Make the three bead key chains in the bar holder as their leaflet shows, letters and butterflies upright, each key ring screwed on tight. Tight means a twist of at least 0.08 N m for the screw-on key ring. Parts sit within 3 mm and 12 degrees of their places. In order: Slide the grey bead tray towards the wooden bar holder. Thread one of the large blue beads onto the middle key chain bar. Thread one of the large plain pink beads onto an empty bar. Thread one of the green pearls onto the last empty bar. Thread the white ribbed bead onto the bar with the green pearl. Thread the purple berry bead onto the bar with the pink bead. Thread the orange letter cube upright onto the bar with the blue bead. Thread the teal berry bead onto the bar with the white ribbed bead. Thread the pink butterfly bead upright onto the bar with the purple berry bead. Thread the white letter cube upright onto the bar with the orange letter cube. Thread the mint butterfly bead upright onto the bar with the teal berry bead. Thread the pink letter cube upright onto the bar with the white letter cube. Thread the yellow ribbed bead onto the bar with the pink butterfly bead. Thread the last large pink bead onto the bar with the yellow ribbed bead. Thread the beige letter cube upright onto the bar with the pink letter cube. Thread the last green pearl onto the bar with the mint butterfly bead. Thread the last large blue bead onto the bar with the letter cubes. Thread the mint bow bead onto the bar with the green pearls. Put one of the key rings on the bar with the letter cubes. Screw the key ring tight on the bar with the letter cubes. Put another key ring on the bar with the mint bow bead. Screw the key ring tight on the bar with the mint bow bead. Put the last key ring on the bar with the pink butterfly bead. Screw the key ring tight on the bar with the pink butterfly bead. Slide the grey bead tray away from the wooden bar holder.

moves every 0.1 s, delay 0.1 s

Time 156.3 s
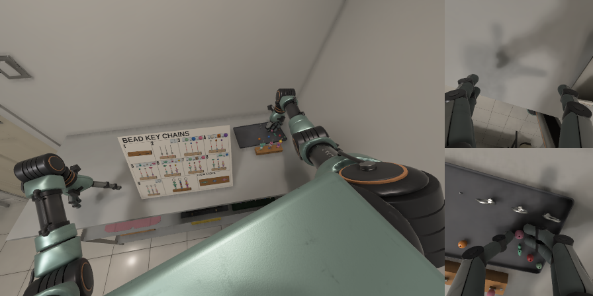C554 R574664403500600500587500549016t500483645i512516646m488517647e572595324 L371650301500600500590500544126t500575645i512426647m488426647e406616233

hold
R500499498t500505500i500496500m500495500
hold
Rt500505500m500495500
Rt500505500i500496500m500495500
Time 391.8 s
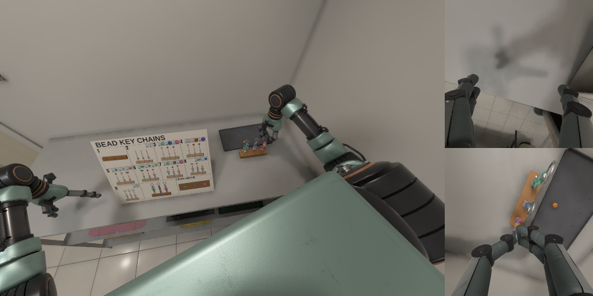C554 R553638366500600500451500587000t500495644i512503646m488506646e596602302 L353651292500600500590500544126t500575645i512426647m488426647e394610226

R501499500500542500500
R501499499500521500500
R501499499500506500500
hold
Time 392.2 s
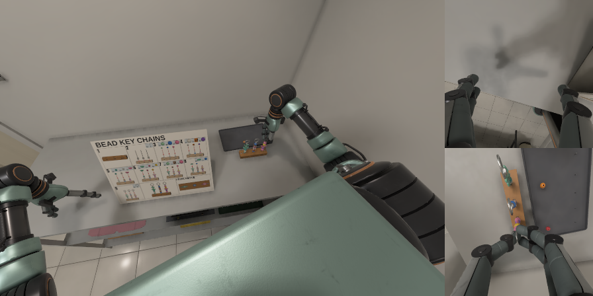C554 R553638366500600500498500600000t500495644i512503646m488506646e596601302 L353651292500600500590500544126t500575645i512426647m488426647e394610226

hold
Rt500505498i500497499m500495498
Rt500500499i500499500m500499500
Rt500498500i500502500m500502500
Rt500497500i500503500m500503500
Rt500496500i500504500m500504500
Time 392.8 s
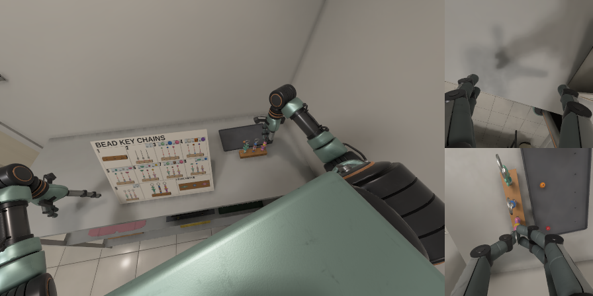C554 R553638366500600500498500600000t500493644i512504646m488507647e596601302 L353651292500600500590500544126t500575645i512426647m488426647e394610226

Rt500493500i500508500m500506500
Rt500494501
Ri500506501m500504500
Rt500498501
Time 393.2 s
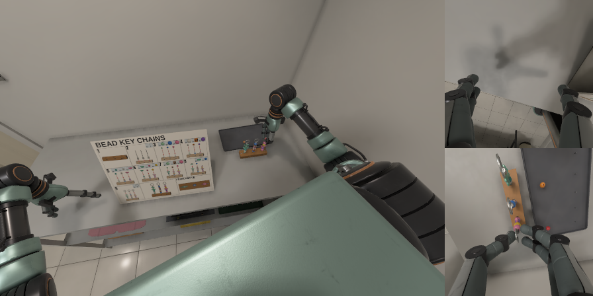C554 R553638366500600500498500600008t500487645i512511646m488512646e596601302 L353651292500600500590500544126t500575645i512426647m488426647e394610226

hold
R500496498501495500500t500499500
R499489498501486500500
R499486498500472500500
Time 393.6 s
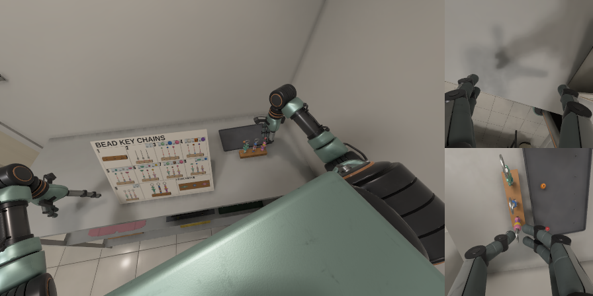C554 R553637366500600501492499600011t500485646i512513647m488514647e596601302 L353651292500600500590500544126t500575645i512426647m488426647e394610226

R500487498500457500500
R500491497500448500500
R500494497500445499500
R501497498500444499500
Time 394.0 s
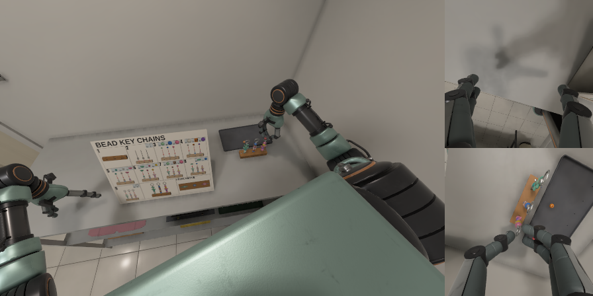C554 R553633365500600500432499573011t500485645i512513647m488514647e597599304 L353651292500600500590500544126t500575645i512426647m488426647e394610226

R501499499500444500500
R501499499500445500500
R501499498500445500500
R502499498500444500500
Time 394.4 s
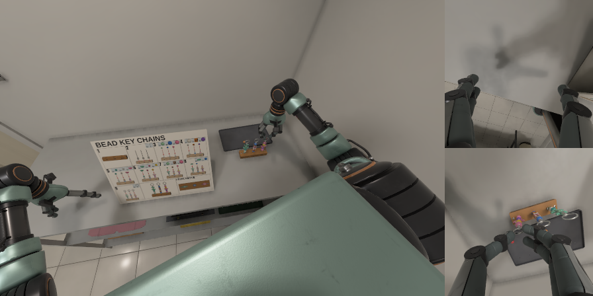C554 R553632365500600500400500499011t500485645i512513647m488514647e598599304 L353651292500600500590500544126t500575645i512426647m488426647e394610226

R502499499500443500500
R501499499500444500500
R501500499500444500500
R501503499501446500500
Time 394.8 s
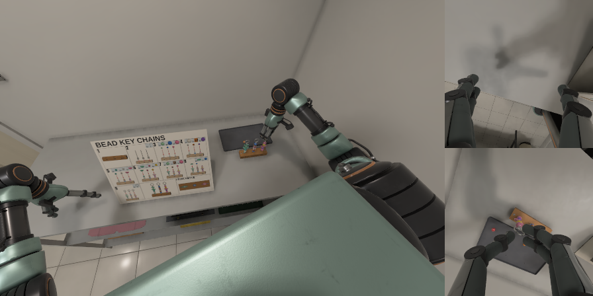C554 R553632365500600500435500424011t500485645i512513647m488514647e598598304 L353651292500600500590500544126t500575645i512426647m488426647e394610226

R501507498501451500500
R501510498500459499500
R500512498500473499500
R500509499500486500500
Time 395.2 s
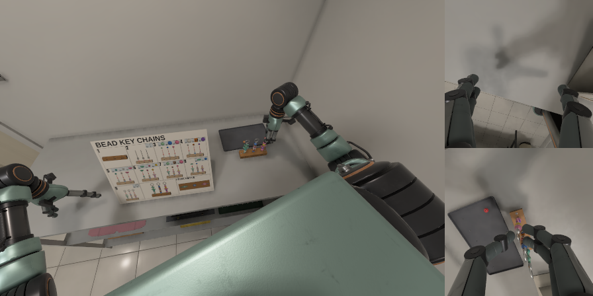C554 R553636365500600500496500400011t500485645i512513647m488514647e598599303 L353651292500600500590500544126t500575645i512426647m488426647e394610226

hold
R501500499
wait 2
Rt500505500i500495500m500495500
hold
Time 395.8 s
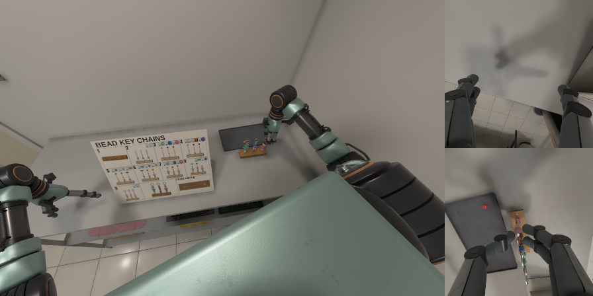C554 R553638365500600500504500400011t500485645i512513647m488514647e598600302 L353651292500600500590500544126t500575645i512426647m488426647e394610226

Rt500505500i500495500m500495500
Rt500505500i500495500m500495500
Rt500505500i500495500m500495500
Rt500501499i500498499m500499499
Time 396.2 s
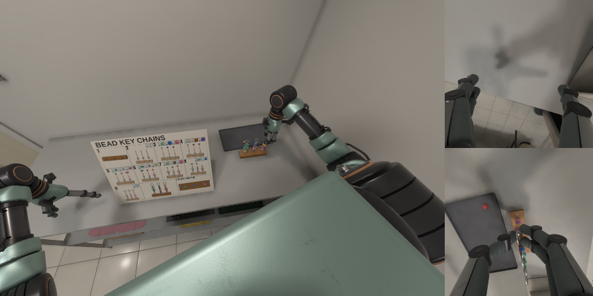C554 R554638365500600500503500400000t500491645i512508647m488508647e598600302 L353651292500600500590500544126t500575645i512426647m488426647e394610226

R500499499501507500500t500505498i500496498m500496498
R500499499501520500500t500507496i500495497m500494497
R500499499500534500500
R499499499500546500500t500506497i500496498
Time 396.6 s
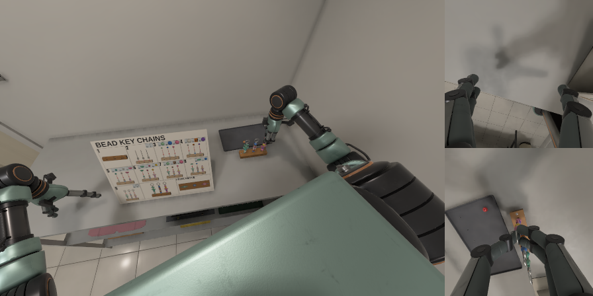C554 R553638365500600501489501401000t500494644i512504645m488506646e598600301 L353651292500600500590500544126t500575645i512426647m488426647e394610226

R499499499500553501500m500494498
R499499499500555501500
R500499499500556500500t500507497i500495498m500493497
R500499500500555500500t500508497i500494498m500492497
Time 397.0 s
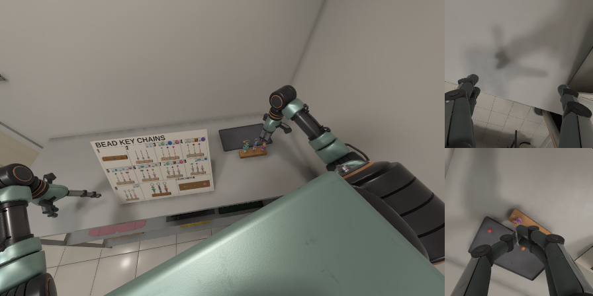C554 R553638365500600501424500435000t500495644i512504645m488506646e597601302 L353651292500600500590500544126t500575645i512426647m488426647e394610226

R500499500500556500500t500508496m500491496
R500499500500556501500
R500499501500556501500t500509496i500493497
R501499500500555500500
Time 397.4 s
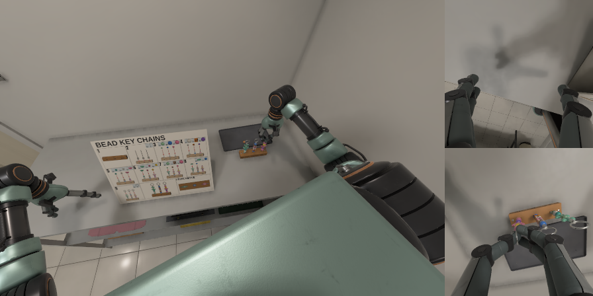C554 R553638365500600500401500512000t500495644i512503645m488506646e596601302 L353651292500600500590500544126t500575645i512426647m488426647e394610226

R501499500500556500500
R501499500501556500500
R501499500501556500500
R501499500500556500500
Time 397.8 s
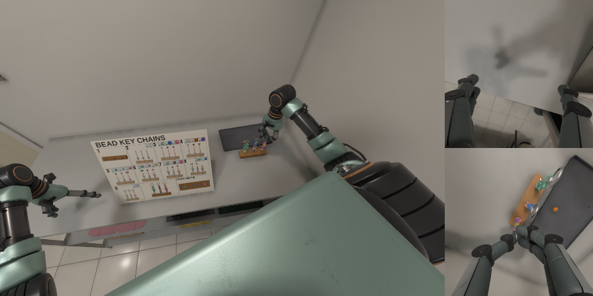C554 R553638366500600500442500581000t500495645i512503645m488506646e596601302 L353651292500600500590500544126t500575645i512426647m488426647e394610226

R502499500500542500500
R501499499500521500500
Rt500508496i500496498m500492496
Rt500506497i500497499m500493497
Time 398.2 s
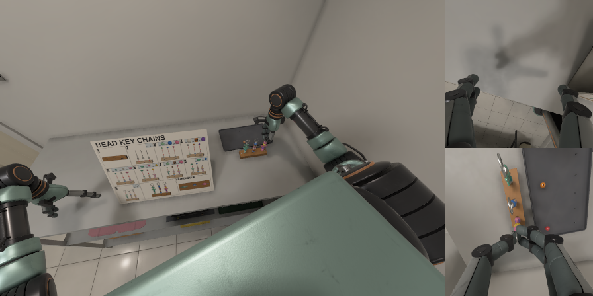C554 R553638366500600500498500600000t500495645i512503645m488506646e596601302 L353651292500600500590500544126t500575645i512426647m488426647e394610226

hold
Rt500503499i500498500m500497499
Rt500501500i500499500m500500501
Rt500498500i500501500m500502500
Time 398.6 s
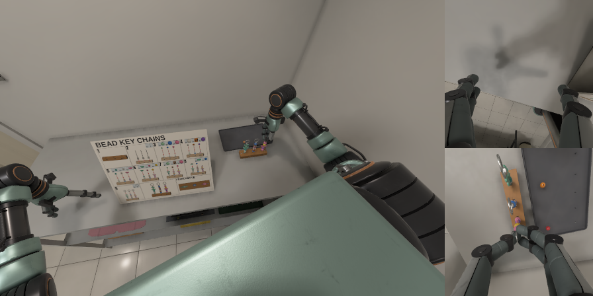C554 R553638366500600500498500600000t500495645i512504646m488506646e596601302 L353651292500600500590500544126t500575645i512426647m488426647e394610226

Rt500497500i500503500m500503500
Rt500496500i500504499m500504499
Rt500493500i500507500m500506500
Ri500507500
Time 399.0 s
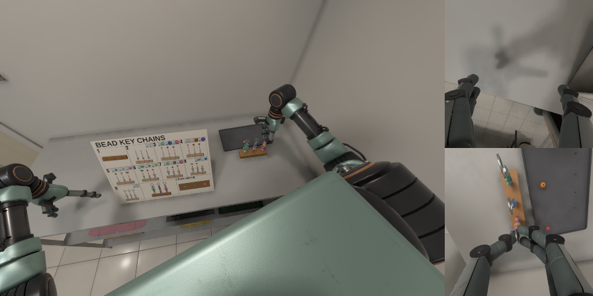C554 R553638366500600500498500600000t500492645i512506646m488509646e596601302 L353651292500600500590500544126t500575645i512426647m488426647e394610226

Rt500495500i500506501
Rm500502500
hold
R500496499500495500500
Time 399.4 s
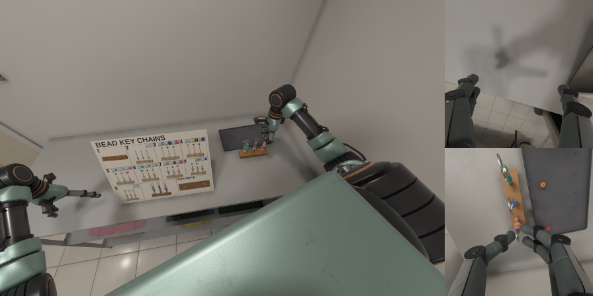C554 R553638366500600500498500600010t500486645i512513646m488513647e596601302 L353651292500600500590500544126t500575645i512426647m488426647e394610226

R499490499500486500500
R499486498501472500500i500501500
R500486497500457500500
R501490496500448500500
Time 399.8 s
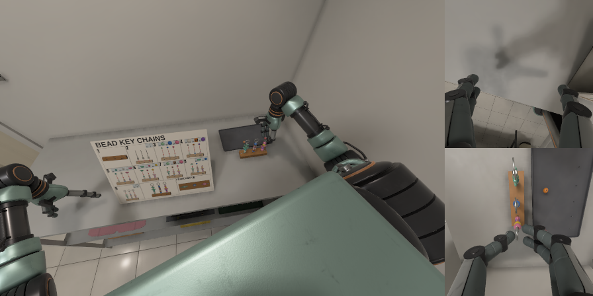C554 R553635366500600501475499597011t500485645i512513646m488514646e596600303 L353651292500600500590500544126t500575645i512426647m488426647e394610226

R500495497500444500500
R501498498500444500500
R501499499500445500500
R501499499500444500500
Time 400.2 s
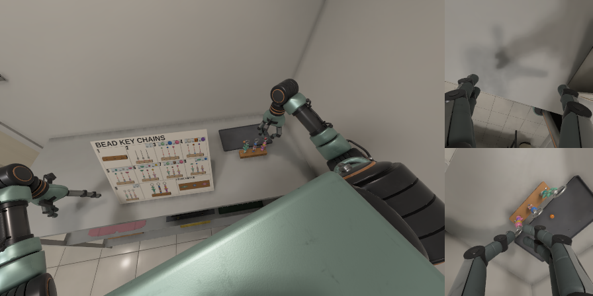C554 R553632365500600501413500549012t500485645i512514646m488514647e598599304 L353651292500600500590500544126t500575645i512426647m488426647e394610226

R501499498500444499500
R502499498500444499500
R501499499500444500500
R501499499500444500500
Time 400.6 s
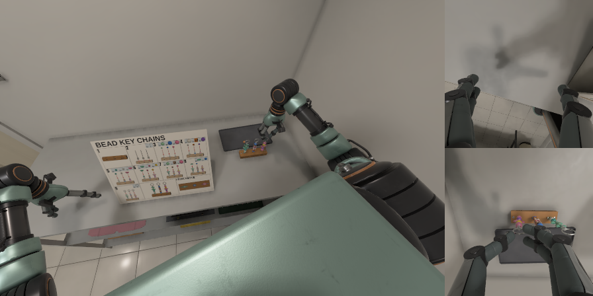C554 R553632365500600500405500468012t500485645i512514646m488514647e598598304 L353651292500600500590500544126t500575645i512426647m488426647e394610226

R501500499500443500500
R501502499500447500500
R501507498500450500500
R501510498501460500500
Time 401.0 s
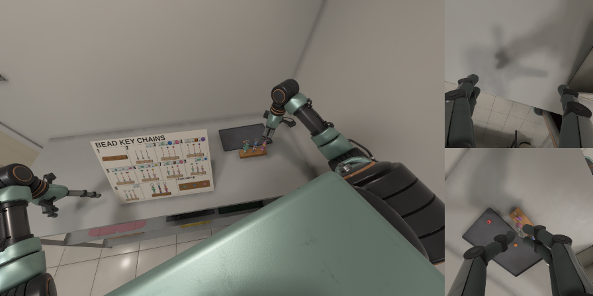C554 R553633365500600500461500408012t500485645i512514646m488514647e598598303 L353651292500600500590500544126t500575645i512426647m488426647e394610226

R501512499501474500500
R501509499500486500500
R500504499
R500501499500499500500
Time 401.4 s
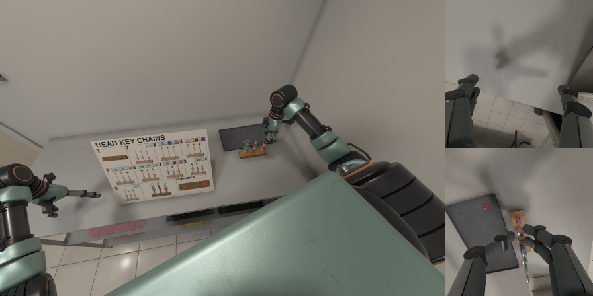C554 R554638365500600500503500400012t500485645i512514646m488514647e598600302 L353651292500600500590500544126t500575645i512426647m488426647e394610226

hold
hold
Rt500504500i500496500m500495500
hold
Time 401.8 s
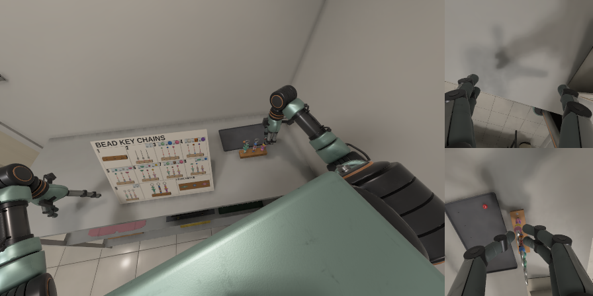C554 R553638365500600500504500400012t500485645i512514646m488514647e598600302 L353651292500600500590500544126t500575645i512426647m488426647e394610226

Ri500496500m500495500
Rt500504500i500495500m500495500
Ri500495500m500495500
Rt500504500i500495500m500495500
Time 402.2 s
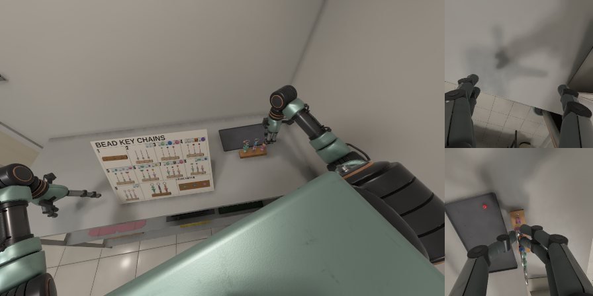C554 R553638365500600500503500400001t500490645i512509647m488508647e598600302 L353651292500600500590500544126t500575645i512426647m488426647e394610226

R500499499500507500500t500504501i500496500
R500499499500520500500t500503499i500497499m500496499
R500499499500534500500t500509495i500493496m500491495
R500499499500546500500t500511493i500492495m500490494
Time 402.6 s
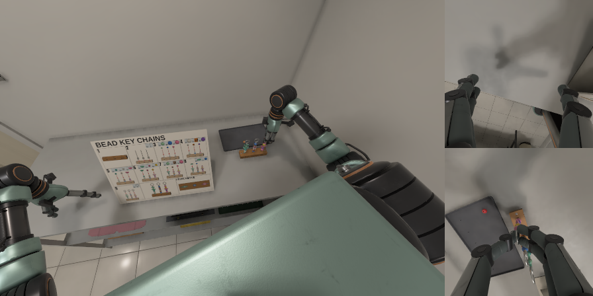C554 R553638365500600500483500401000t500493645i512505646m488506647e597600302 L353651292500600500590500544126t500575645i512426647m488426647e394610226

R499499499500552500500t500511494i500492496m500490495
R499498499500553500500t500513493i500491496m500489495
R500498499500553500500t500516491i500490495m500486493
R500499500500554500500t500518489i500488494m500484492
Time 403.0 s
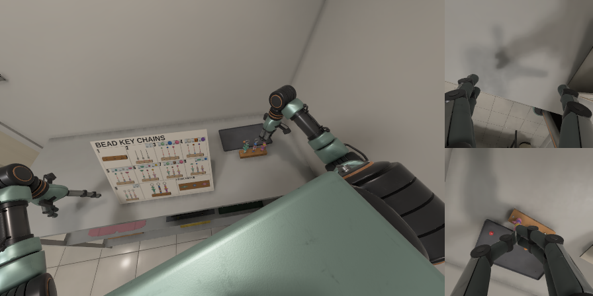C554 R553638365500600500419500441000t500494644i512503645m488504646e597601302 L353651292500600500590500544126t500575645i512426647m488426647e394610226

R500499500500554500500t500521487i500486492m500483490
R499499500501555500500t500522485i500484491m500481489
R500499500501554501500
R500498500500554501500t500523486m500480490
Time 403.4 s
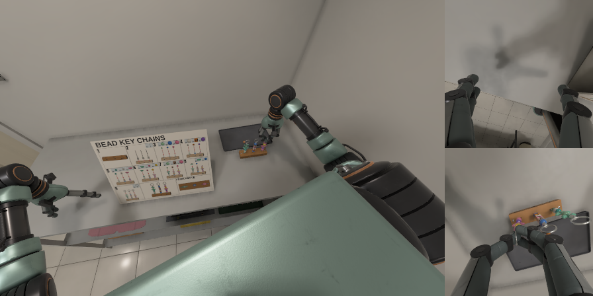C554 R553638365500600501402500519000t500494644i512502644m488504646e596602302 L353651292500600500590500544126t500575645i512426647m488426647e394610226

R500498500500553501500
R500499501500555500500t500518489i500488494m500484492
R501499500500549500500
R501499499501538500500t500521487i500487493m500482490
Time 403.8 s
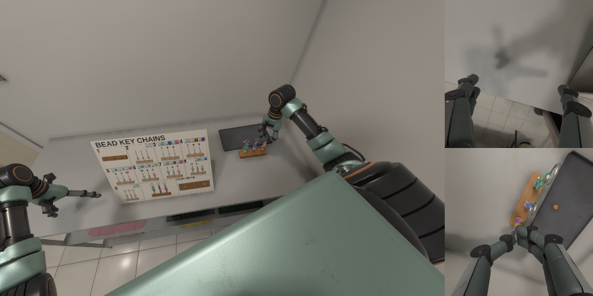C554 R553638366500600500445500584000t500494644i512502644m488504646e595602302 L353651292500600500590500544126t500575645i512426647m488426647e394610226

R501499499501529500500t500520488i500487494m500483491
R501499500501525501500t500516491i500491496m500486493
R501499500500522501500
R501499499500518500500t500518490i500491495m500484491
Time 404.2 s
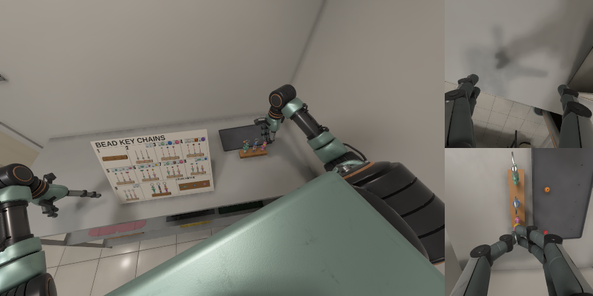C554 R553638366500600500486500599000t500494644i512502645m488505646e596601302 L353651292500600500590500544126t500575645i512426647m488426647e394610226

R501499499500513500500t500520488i500489494m500481490
R500499499501506500500t500522486i500487493m500479488
Rt500523485m500478487
Rt500524485i500487493
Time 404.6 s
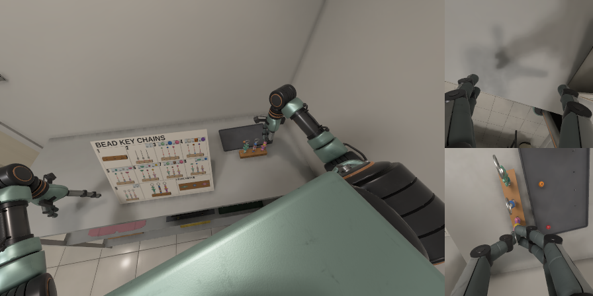C554 R553638366500600500502500600000t500494644i512501644m488505646e596601302 L353651292500600500590500544126t500575645i512426647m488426647e394610226

R501499499500500500500
Rt500513494i500493497m500488495
Rt500499500i500499500m500500501
Rt500498500i500502500m500502500
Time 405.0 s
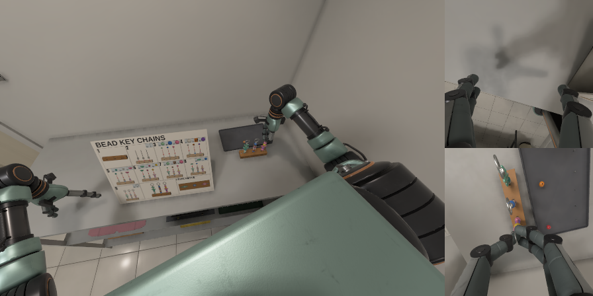C554 R553638366500600500501500600000t500494644i512501644m488505647e596601302 L353651292500600500590500544126t500575645i512426647m488426647e394610226

Rt500497500i500503500m500503500
Rt500496500i500504500m500503499
Rt500494500i500508500m500507499
Rt500494501i500509502m500506500
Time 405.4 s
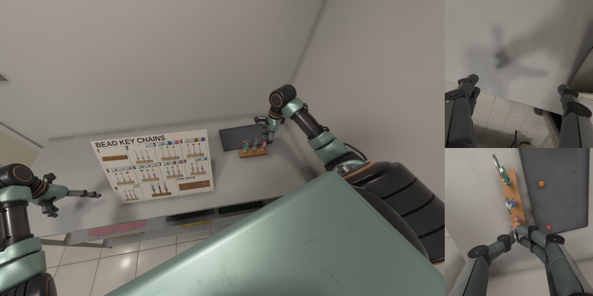C554 R553638366500600500502500600000t500490644i512504645m488509647e596601302 L353651292500600500590500544126t500575645i512426647m488426647e394610226

Rt500496501i500508502
hold
hold
Ri500502500
hold
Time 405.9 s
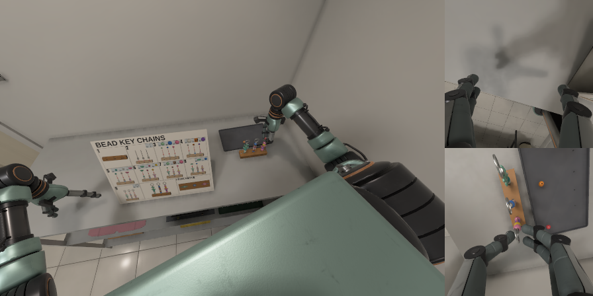C554 R553638366500600500502500600011t500485645i512513646m488514647e596601302 L353651292500600500590500544126t500575645i512426647m488426647e394610226

Ri500501500
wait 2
R500495499t500494500i500506500m500506500
R500490499
R501486499
R501483500501500500500
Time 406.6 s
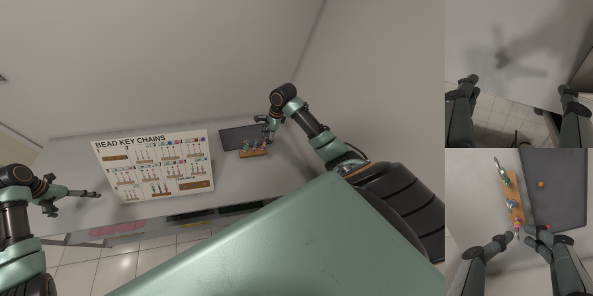C554 R553636366500600500502500600019t500481645i512518646m488518647e597600303 L353651292500600500590500544126t500575645i512426647m488426647e394610226

R498481506503499501500
R493482514505498503500
R483490523506497503500
R472499528506496503500
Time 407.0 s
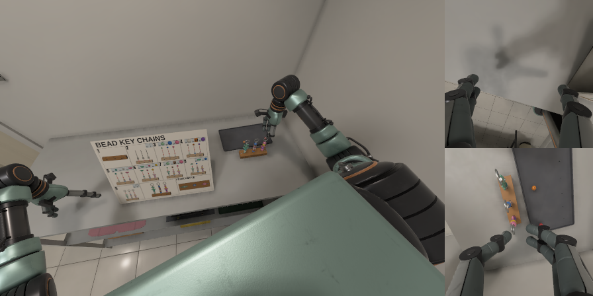C554 R552629369498600505500495600023t500479645i512520646m488520647e596598306 L353651292500600500590500544126t500575645i512426647m488426647e394610226

R463507525506495502500
R461514519505495501500
R460519510503495500500
R460521503501495499500
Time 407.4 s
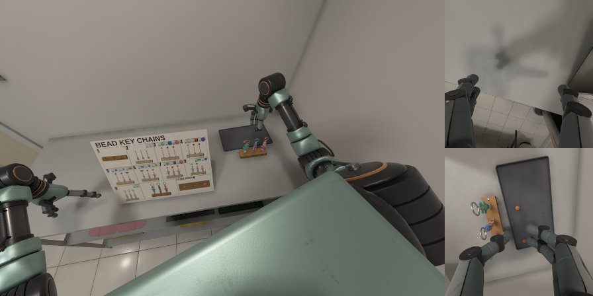C554 R538632380494599512494488599023t500479645i512520646m488520647e576608310 L353651292500600500590500544126t500575645i512426647m488426647e394610226

R461524497500496499500
R464526492499496498500
R467528486497496498500
R472528480495496497500
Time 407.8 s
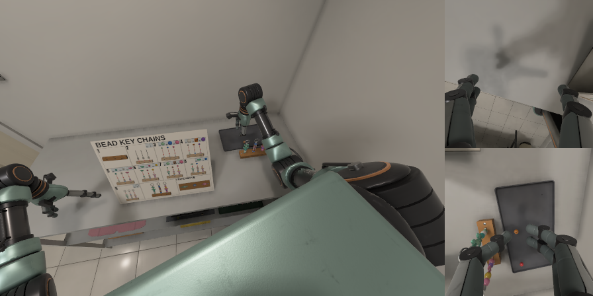C554 R521643380495599511487489598023t500479645i512520646m488520647e555615307 L353651292500600500590500544126t500575645i512426647m488426647e394610226

R482526477495496497500
R491522477495496497500
R498517483496498498500
R500512491497499499500
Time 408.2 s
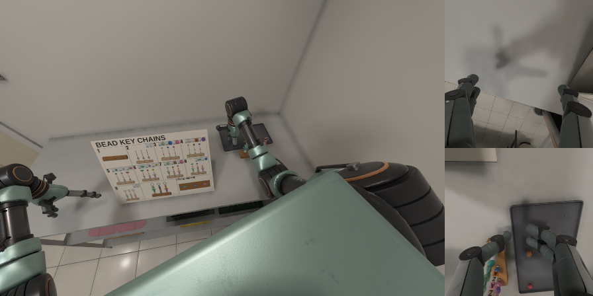C554 R512654371499600503481497598023t500479645i512520646m488520647e545619301 L353651292500600500590500544126t500575645i512426647m488426647e394610226

R501506497
R501502499
hold
hold
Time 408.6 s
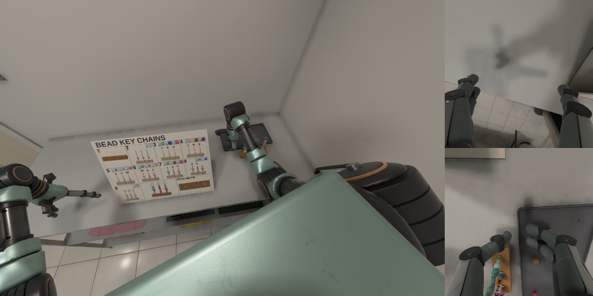C554 R512658369500600500480500598023t500479645i512520646m488520647e544620299 L353651292500600500590500544126t500575645i512426647m488426647e394610226

R501506500
R501513500
R501514500
R501511499
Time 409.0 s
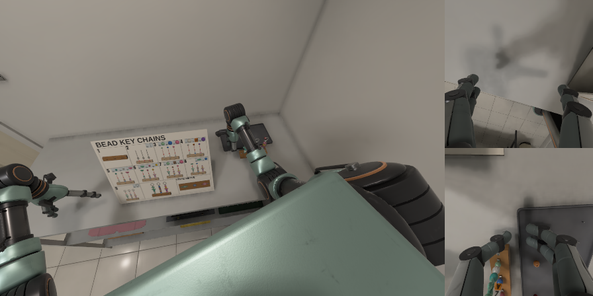C554 R512661369500600500480500598023t500479645i512520646m488520647e545620299 L353651292500600500590500544126t500575645i512426647m488426647e394610226

R501506499
hold
hold
hold
Rt500505500i500496500m500495500
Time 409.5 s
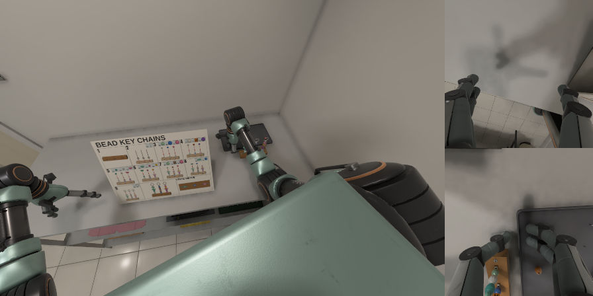C554 R512664369500600500480500598023t500479645i512520646m488520647e545620298 L353651292500600500590500544126t500575645i512426647m488426647e394610226

hold
Ri500496500m500495500
Rt500505500i500496500m500495500
Ri500496500m500495500
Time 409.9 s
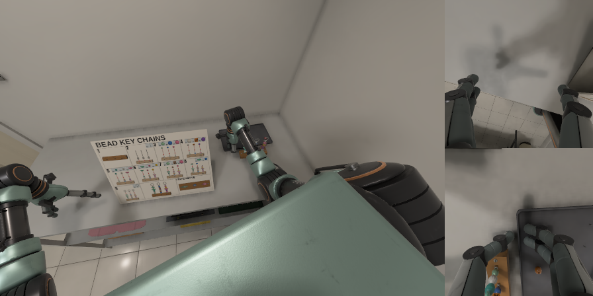C554 R512664369500600500480500598014t500484645i512516646m488515647e545620298 L353651292500600500590500544126t500575645i512426647m488426647e394610226

Rt500504500i500496500m500495500
Rt500504500i500496500m500494500
Rt500504500i500496500m500494500
Rt500504500i500495500m500494500
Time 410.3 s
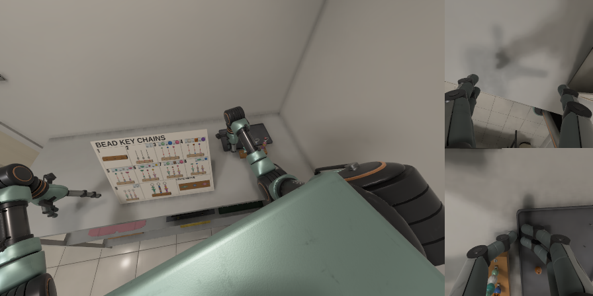C554 R512664369500600500480500598004t500489645i512512646m488509647e545620298 L353651292500600500590500544126t500575645i512426647m488426647e394610226

Rt500505500i500495500
Rt500499500i500495500m500499499
Rt500502499i500499499m500496498
Rt500506497i500497498m500493497
Rt500510495i500495497m500490496
